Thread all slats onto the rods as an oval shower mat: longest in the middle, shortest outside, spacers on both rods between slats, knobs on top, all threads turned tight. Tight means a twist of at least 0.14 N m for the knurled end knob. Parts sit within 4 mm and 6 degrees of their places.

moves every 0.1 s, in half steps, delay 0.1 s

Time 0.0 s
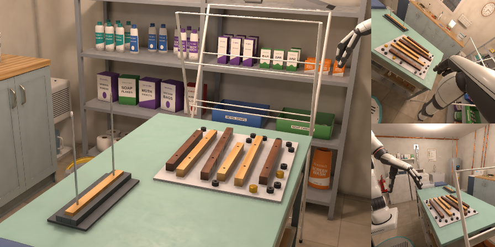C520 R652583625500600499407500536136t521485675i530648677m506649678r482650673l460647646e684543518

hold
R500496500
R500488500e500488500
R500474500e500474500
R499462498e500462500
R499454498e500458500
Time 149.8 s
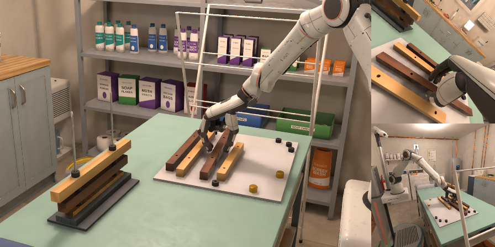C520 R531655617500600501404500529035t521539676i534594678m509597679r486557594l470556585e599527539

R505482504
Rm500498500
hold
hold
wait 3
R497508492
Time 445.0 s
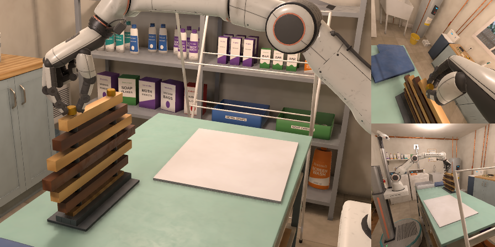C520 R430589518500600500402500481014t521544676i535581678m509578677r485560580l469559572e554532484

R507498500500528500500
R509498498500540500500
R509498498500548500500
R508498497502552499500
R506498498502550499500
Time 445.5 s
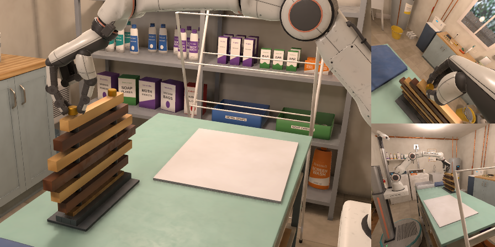C520 R431589518500600499401500514014t521544676i535581678m509578677r485560580l469559572e559525479

R503498498502550499500i497489496m499493497r500501499
R503500498502552499500
R502500496502554499500
R502500496502558499500
R499500496502568496500
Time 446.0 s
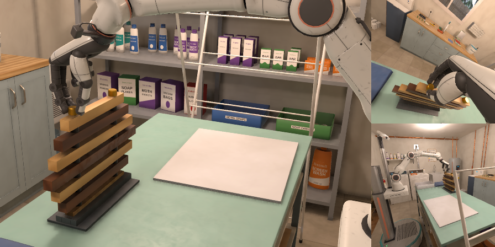C520 R431589518499600499420500560014t520544676i534581678m509578677r486561579l469559572e560522472

R499500496502576496500
R500500493500574497500
R501500492500566497500
R500502493502548496500
R502502493500532497500
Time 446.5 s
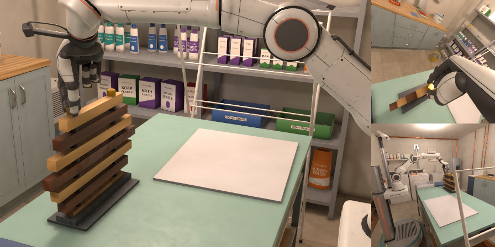C520 R431589518499600500473500596014t520545676i534581678m509579678r486561579l469559572e548533468

R502502493500516497500
hold
hold
hold
Rt502509498i499494498m500496498
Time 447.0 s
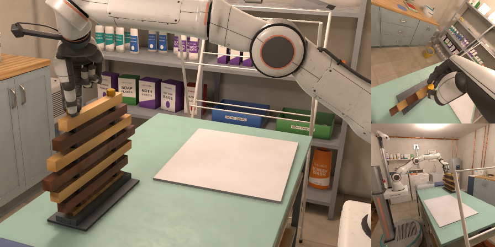C520 R431589518500600501483499599013t519545676i534581678m509579678r486561579l469559572e542540467

Rt499500500i500499500m500499500
Rt500499500i500501500m500501500
R502502493t500498500i500501500m500501500
Rt500498500i499502500m500502500
Rt500497500i499502500m500502500
Rt501497500i499507499m500509499r500500504l501498505
Rt502500500i500507499m500509499r500498505l500498505
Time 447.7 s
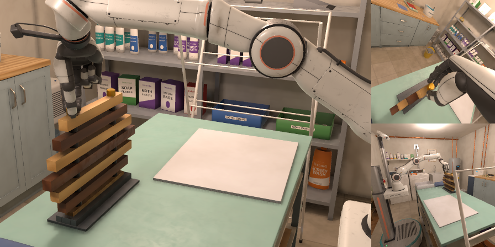C520 R430589518500600501483499598021t519542676i534585679m509583678r486561579l469559572e542540467

Rt502502500i500506499m500508499r500497510l501498508
Ri500501500m500501500
Rr500500505l500500504
Rr500500503l500500502
Ri500499500r500500503l500500502
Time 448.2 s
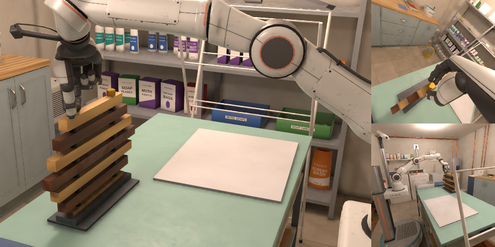C520 R430589517500600500483500598027t521542676i534591678m509591677r486558590l469557581e542541467

hold
Rr500500502l501499502
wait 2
R502498503
hold
R504498502
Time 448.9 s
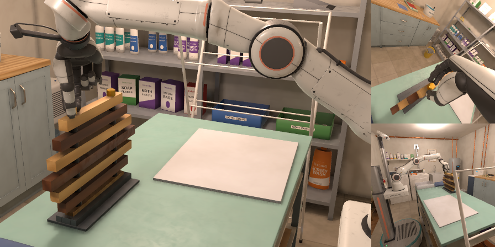C520 R430589517500600500483500599027t521542676i534590678m509591677r486557594l470555584e542541467

hold
hold
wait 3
R503496500500486500500
R504496502500468500500
R505496504498450501500
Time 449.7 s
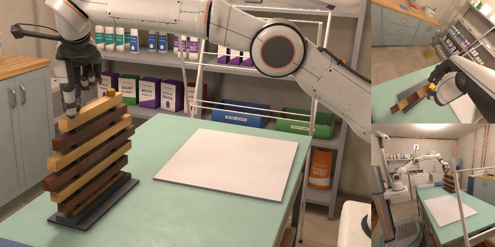C520 R430589517501600500479500598027t521542676i534590678m509591677r486557594l470555584e543539467

R505496504498436501500
R505496504500428503500
R504496502499428506500
R505496504499432506500
R504494505500436503500
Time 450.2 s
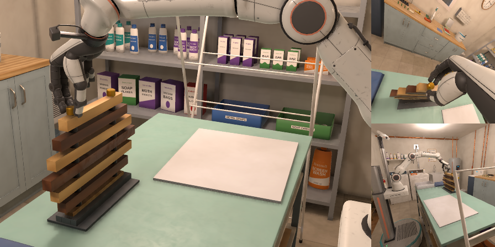C520 R431589518502600500428501569027t521542676i534590678m509591677r486557594l470555584e557524470

R504494505498440504500
R502498503498440504500
R502498503498442504500
R501498502497444502500
R502498503498440501500
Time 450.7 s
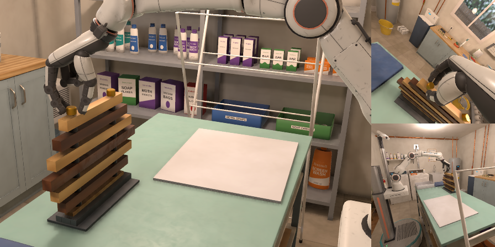C520 R431589518501600501401501517027t521542676i534590678m509591677r486557594l470555584e560524477

R500500503498438501500
R500500503496442501500
R502500503496454501500
R504500502497472500500
R504498499497488500500
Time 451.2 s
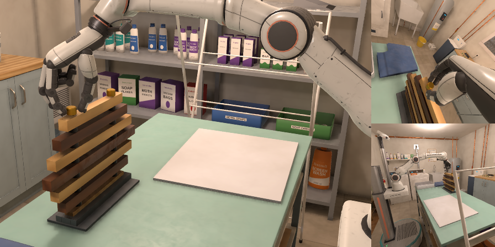C520 R430589519500600501407500465027t521542676i534590678m509591677r486557594l470555584e551537487

hold
hold
Ri500499500
Rt500504500i500496500m500496500
R503498500500502500500
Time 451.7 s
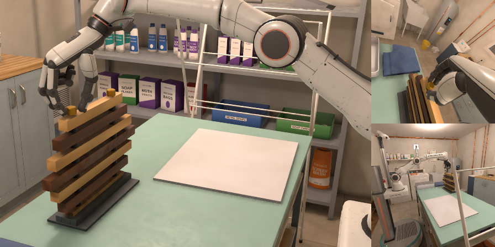C520 R431589518500600500409500460026t521542676i534590678m509591677r486557594l470555584e549541489

Ri500501500m500496500
Rt500503500m500496500
R503498500500504500500t500503500i500501500m500496500
R504498499500516500500t500503500m500496500
R503498498500530500500t500500501m500496500
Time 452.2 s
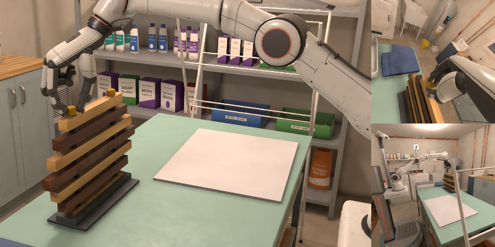C520 R430589519500600500407500463018t521548676i534590678m509584678r486557594l470555584e550540488

R503496498500548500500t501500500m501500500
R503496498501558502500t501504498i500498499m500499499r500500498l500500499
R504496495501560502500t501510497i499494499m500497498r500500496l501500496
R504496495503558500500t501511497i499494499m500495498r500500496l501501496
R502496496503556500500r500500496l501501496
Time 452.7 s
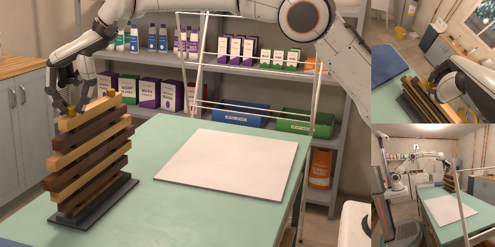C520 R431589518501600499401501511014t520549676i534588678m509582677r486557591l470556582e558526480

R502496496503554500500r500500496l501501496
R500496497503554500500r500500496
R500496497503558500500r500501496l500501497
R500496497502562499500t503509498r500501496l500501497
R500496497502568499500
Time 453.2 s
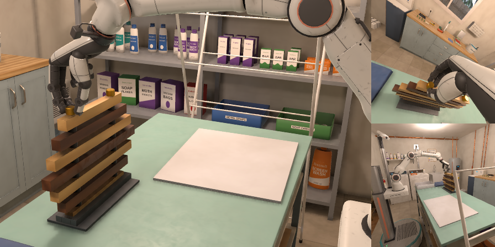C520 R431589518499600499420500561013t520550676i534588678m509581677r486558585l470557576e560522472

R499496496503572498500r499501496l500501497
R499496496503572498500
R499498498503560498500
R502498499502538496500i499494498r500502499l500501499
R503498498500520497500
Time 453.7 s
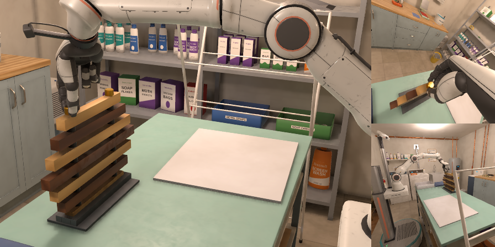C520 R430589518499600500470500595013t521550676i534588678m509581677r486559580l469559573e549532468

hold
Rt501507498i499495498m499498499r500501499
Rt501506499i499496499m499499500
Rt501504499i499497499m500499500
Rt501502500i500498500m501500500
Rt500499500i500499500r500499500
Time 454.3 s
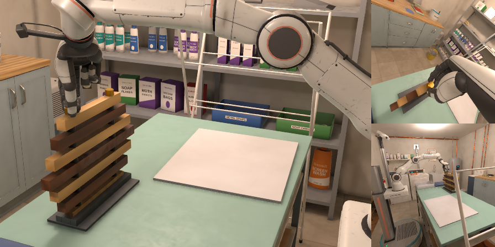C520 R430589518500600500475500597014t521549676i534589678m509582678r486561579l469560572e545536467

Rt500499500i500501500m500501500
R503498500500496500500t500498500i500502500m500502500
R503498500500486500500t500498500i500502500m500503500
R504498502500472500500t500497500i500503500m500504500r500501500
R504496502500454500500
R505496504500436503500
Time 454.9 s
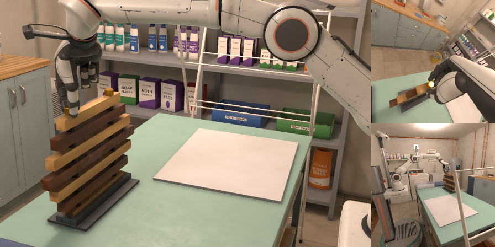C520 R431589518501600500460500591022t521546677i534593678m509586677r486560580l469560572e548532467

R505496504500428503500t500499500i500499500m500501500r500500501l500500501
R505496504500430503500t501499500i500497500m500502500r500499502l500499502
R504496502498434504500m500503500r499499505l501498505
R504496502498438504500t500498500r499499505l501497507
R502496503498440504500r500498509l500499505
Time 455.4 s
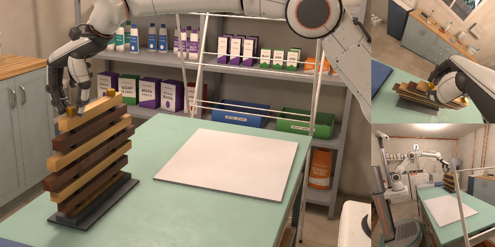C520 R431589518502600501413501548024t521544677i534591678m509589678r486559584l469558576e559523472

R502498503498442504500t500499500r500498507l500501504
R502498503497444502500r500499506l501500502
R503498500497442502500l501500502
R501498502497440502500r500500502l500499502
R501498502496440501500l500499502
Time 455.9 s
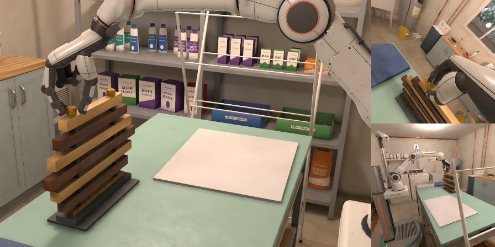C520 R431589518500600501400501494026t521543677i534590678m509590678r486557593l469557582e558526480

R503500500497448500500
R504502502497464500500l501499501
R504500499497480500500l501499501
hold
R504498499
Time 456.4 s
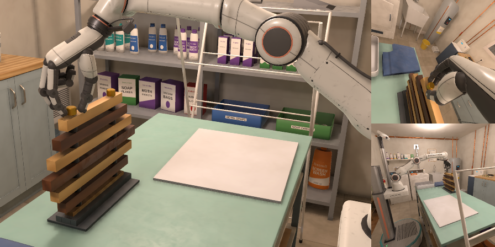C520 R431589518500600501409500459026t521543677i534590678m509590678r486557594l470555584e550539488

hold
Rt500501500i500498500
Rt500505500i500494500m500496500
R503498500i500494500
R503498500500502500500t500505500i500497499m500496500
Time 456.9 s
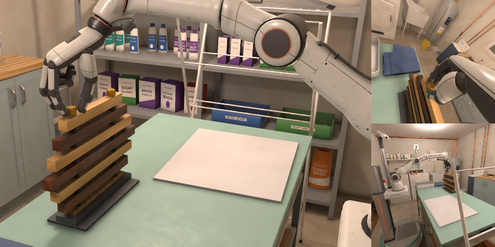C520 R431589518500600500408500460020t521546677i534587679m509587678r486557594l470555584e550540488

Rt500501500i499499499m500495500
Ri499497499m499500500
R503498500500502500500t500504499i499495499m500499499r500500499
R503498500500512500500t501508498i499494499m500498499r500500496l501501496
R503498500498526501500
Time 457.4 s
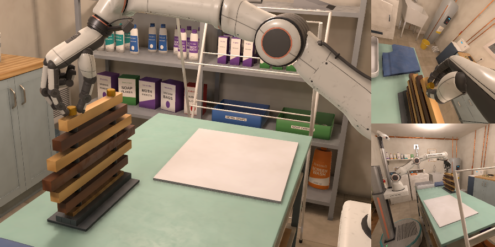C520 R431589518501600500407500462017t521547677i534586678m509586678r486557593l470555584e550540488

R504498499501542502500i499494499m500497499r500500496l501501496
R504498499501556502500t502508497i499494498m500496498r500500496l501501497
R503496498501560502500t502509497i499493498r500500496l501501497
R502496499501558502500r500501496l500501497
R502496499503556500500r500501496l500501497
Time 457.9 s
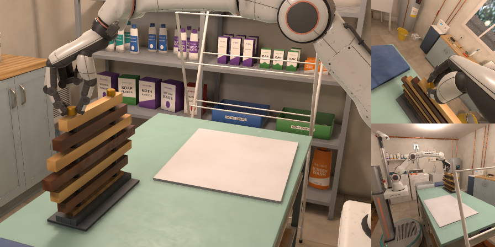C520 R431589518500600499400500507015t521548676i534585678m509585677r486557586l470557577e558526480

R504496499502554499500r500501496l500501497
R502496499503554500500r500501496l500501497
R502496499503556500500
R502496499502562499500r499502498l500501498
R502496499503566498500
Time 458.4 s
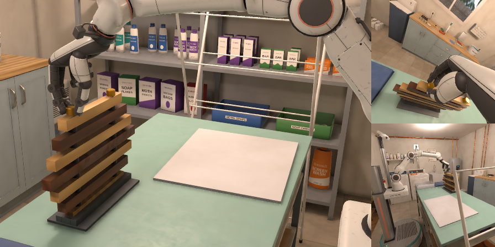C520 R431589518499600498418500558015t521548676i534585678m509584677r486559581l469559573e561522472

R500496500503572498500
R500496500503574498500r500502499
R500496500502562496500
R502496499502544496500
R504498499500526497500
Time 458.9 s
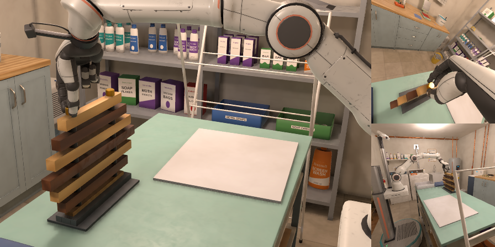C520 R430589518499600499468500595015t521548676i534585678m509584677r486561580l469560572e549531468

hold
hold
hold
hold
Rt501505499i499497499m500499500
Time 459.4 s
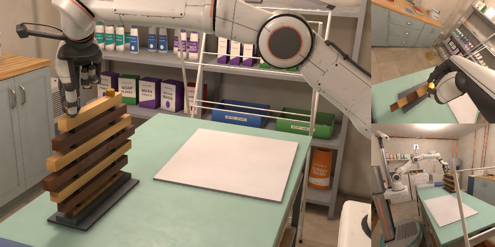C520 R430589518500600500475500597015t521548676i534585678m509584677r486561579l469560572e545536467

R501496502t500499500i500501500m500501500
R501496502500498500500
R504498502500496500500t500499500i500502500m500502500
R506498501500486500500t500498500i500502500m500502500
R503498500501470502500t500497500i500503500m500503500
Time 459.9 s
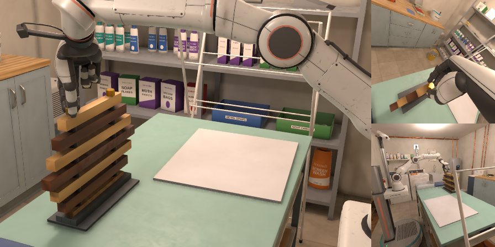C520 R430589518500600500472500596019t520545676i534587678m509586677r486561579l469560572e545536467

R504496502501450502500
R505496504498436501500
R506496501498430501500t501500500i500502500m500501500r500500504l500499502
R504496502500430503500i499501500r500499506l501497508
R504496502499434506500m500501500r500498505l501498505
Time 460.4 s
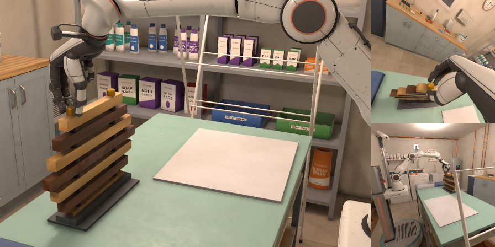C520 R431589518502600500426501568025t521543676i534590678m509589677r486561582l469559573e556525470

R504496502498438504500r500497508l501498508
R504498502497442502500l501499506
R501498502497444502500r500498506
R501498502497442502500r500500503l500500502
R503498500497440502500r500500502
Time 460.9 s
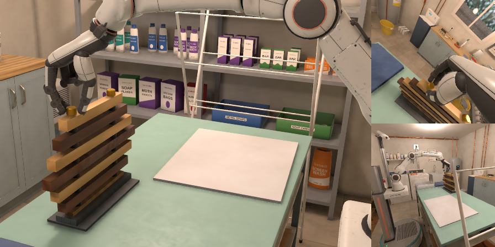C520 R431589518501600501401501516025t521543676i533590678m509589677r486557592l470556584e560524476

R503500500497440502500
R501500502497440502500
R503500500496450501500
R504500502497466500500
R504500499497480500500
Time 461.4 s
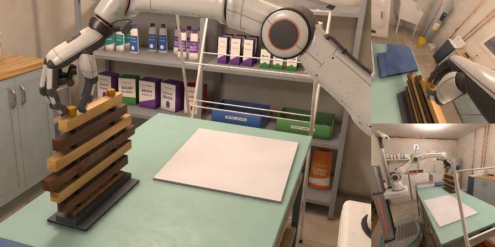C520 R431589518500600501406500465025t521543676i533590678m509589677r486557593l469556584e552535486

hold
hold
hold
hold
hold
hold
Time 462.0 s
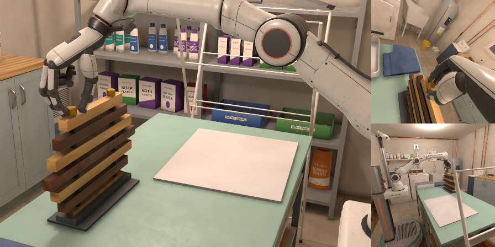C520 R431589518500600500408500460025t521543676i533590678m509589677r486557593l469556584e550540488

R502498499
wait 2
Rt500501500i500497499
Rt500505500i500493499m500496500
R503498498500502500500i500494500m500496501
Rt500504500i500501500m500496500
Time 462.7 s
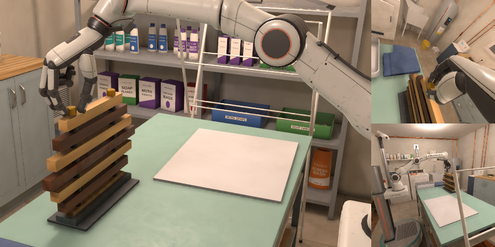C520 R431589518500600499408500460020t521546677i534587678m509587677r486557593l469556584e549540489

R503498500t500499500m500495500
R503498500500504500500t501501500i500498500m500499500
R503498500500516500500t501505499i500495500m500498499r500500499l501500499
R504496499501530502500t501508498i499494499m500498499r500500496l501501496
R503496498501546502500t501507498i499496499
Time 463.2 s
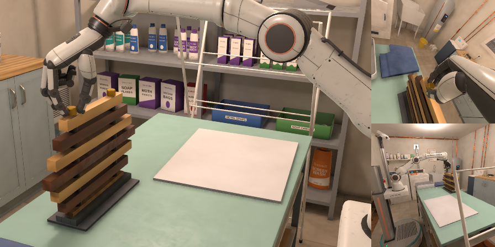C520 R431589518500600499405500468017t521547677i534586679m509585678r486557593l470556584e551538487

R503496498500558500500m499497498r500500496l501501496
R503496498500560500500t502507498i499496498r500500496l501501497
R502494499503558500500t502508498i499495498m500496498r500500496l500501497
R502494499503556500500t502509498i499494498r500501496l500501497
R502494499503556500500r499501496l500501497
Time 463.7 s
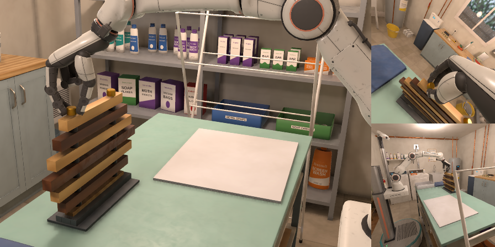C520 R431590518501600498402501521016t521548676i534586678m509585677r486557586l470558577e559524478

R503494498503554500500r499501496l500501497
R502494499504558499500r499501496l500501497
R502494499504564499500
R499496498502568499500r500502498l500500498
R499496498502572499500
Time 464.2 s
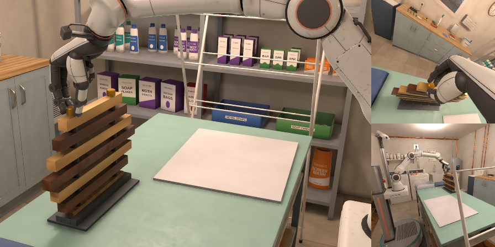C520 R431589518500600499429501571016t521548676i534585678m509585677r486559580l469559573e559523471

R499496498503572498500
R502496499503558498500
R502496499502540499500
R504496499500520497500
hold
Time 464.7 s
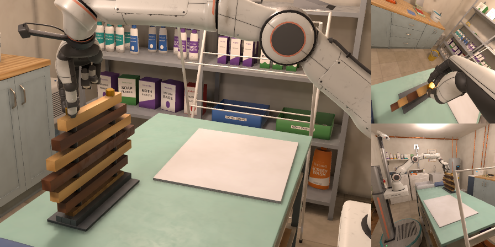C520 R430589518499600500474500597016t520548676i534585678m509585677r486560580l469559572e547534467

R503496500
hold
Rr500501500
Rt501504499i500497500m500499500
R503496500500498500500t500499500i500501500m500501500r500499500
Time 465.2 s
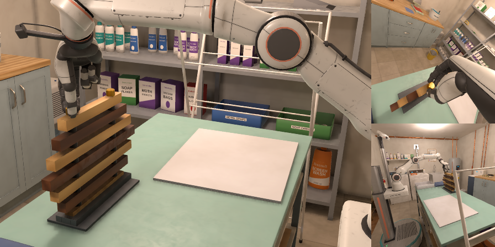C520 R430589517500600500475500597016t520548676i534585678m509585677r486561580l469559572e545537467

Rr500499500
Rt500498500i500502500m500502500
R503498500500490500500t500498500i500502500m500502500
R503498500500478500500t500497500i500503500m500503500
R504496502501460502500
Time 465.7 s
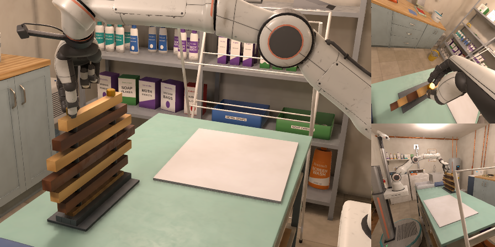C520 R430589517501600500469500595022t520544677i534588678m509587678r486560580l469559572e546536467

R505498504500440503500t501499500r500499502l500499502
R507496502498430501500m500501500r500498509l501497507
R507496502500430503500l501498505
R504496502498432504500r500499505l502497505
R504496502498436504500r500500503l501499506
